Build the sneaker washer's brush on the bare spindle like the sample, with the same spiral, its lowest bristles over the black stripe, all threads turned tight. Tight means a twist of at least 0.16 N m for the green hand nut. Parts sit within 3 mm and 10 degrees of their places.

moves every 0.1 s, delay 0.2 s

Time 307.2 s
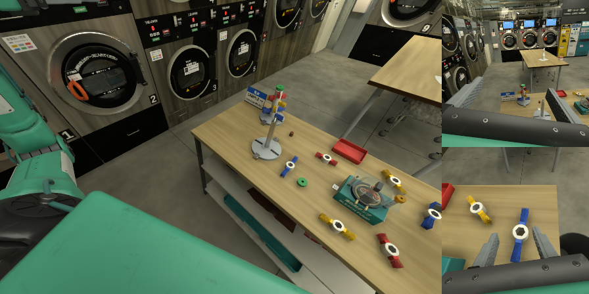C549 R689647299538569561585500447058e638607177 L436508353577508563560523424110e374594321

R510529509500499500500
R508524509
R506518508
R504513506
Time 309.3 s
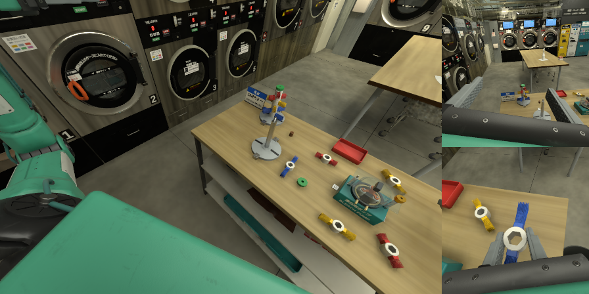C549 R691638306523569568595500468036e644599182 L436508353577507563561523424110e373594321

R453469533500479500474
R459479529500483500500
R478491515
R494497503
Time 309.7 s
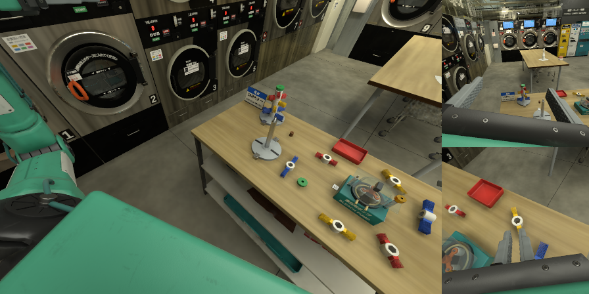C549 R675624318504570572600500495000e646599190 L436509353577508563561523424110e373594321

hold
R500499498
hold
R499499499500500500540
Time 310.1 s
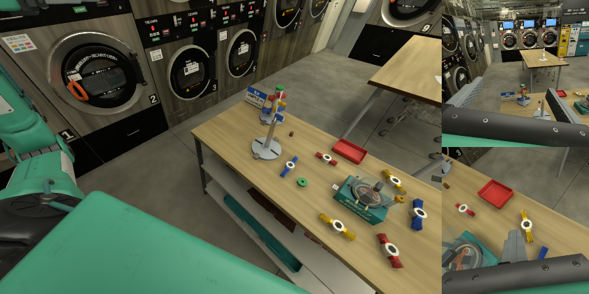C549 R673624320502570572600500497000e646599192 L436508353577508563560523424110e373594321

R501503496500502500540
R503509491500504500540
R506521481500508500529
R510534471500513500500
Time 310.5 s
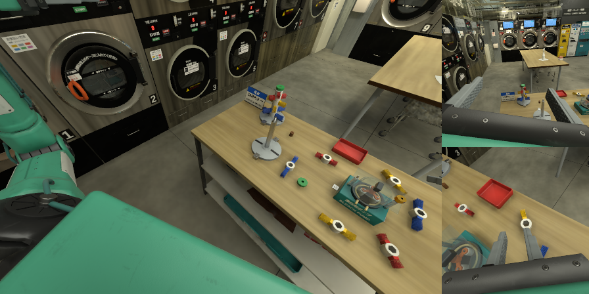C549 R674626318504570572600500494047e646599190 L436508353577508563560523424110e373594321

R512542465500516500500
R513542465501516500500
R510534471501513500500
R507523480500509500500
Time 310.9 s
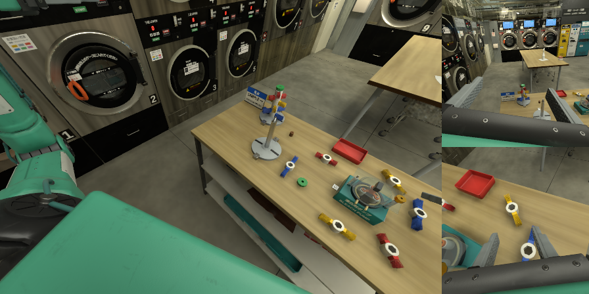C549 R679642305519569569597500474058e644597178 L436508353577507563560523424110e373594321

R504511490500505500500
R501504496
hold
hold
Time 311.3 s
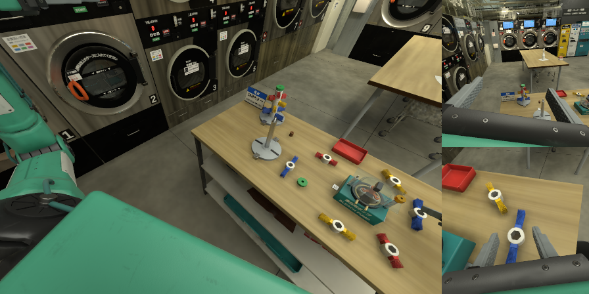C549 R681648300524569568594500466058e642599174 L436508353577508563560523424110e373594321

R498504499
R498511500
R498518503
R499522506
R501522509
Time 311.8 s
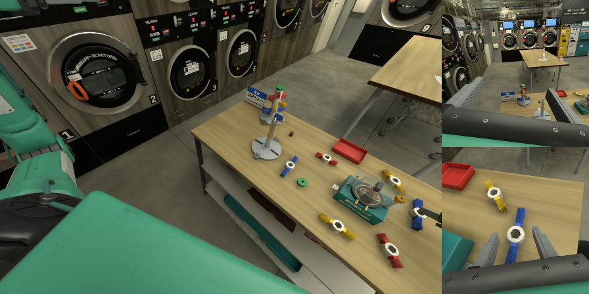C549 R680651300524569568594500466058e640602175 L436508353577508563560523424110e374594321

R503520510
R503515509
R502511506
R501505503
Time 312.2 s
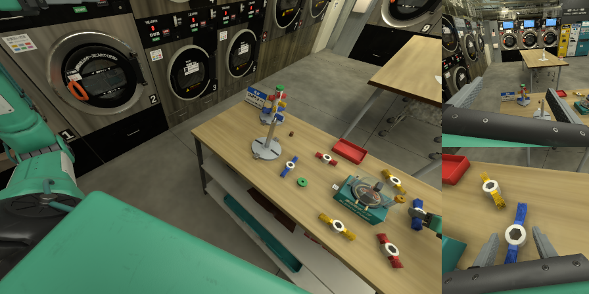C549 R681661305524569568594500466058e638609180 L436508353577508563560523424110e373594321

hold
hold
hold
hold
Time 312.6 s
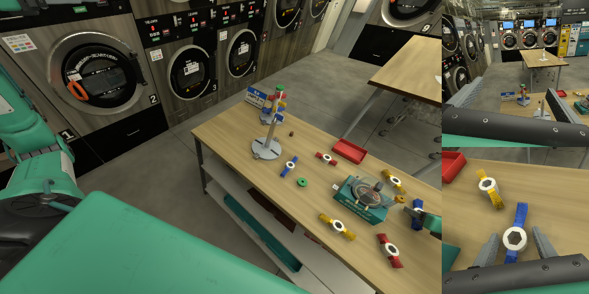C549 R681663306524569568594500466058e638610181 L436508353577508563560523424110e373594321

R500499499500500500460
R500499499500500500460
R499499499500500500460
R499499499500500500463
R499498499
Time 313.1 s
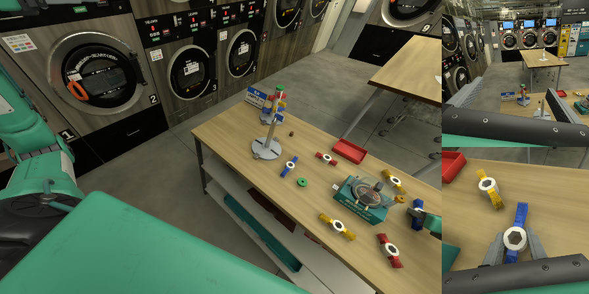C549 R681663306524569568594500466036e638610181 L436508353577508563560523424110e373594321

R500491499500499500500
R499481499500497500500
R498464499500493499500
R497450500500489499500
R492440504500485500500
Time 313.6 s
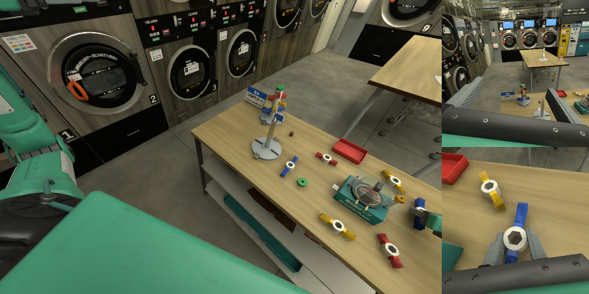C549 R681656306521569569596500470036e640605180 L436508353577508563560523424110e373594321

R485440509500483501500
R473448520500481500500
R461459529500481500500
R453469536500481500500
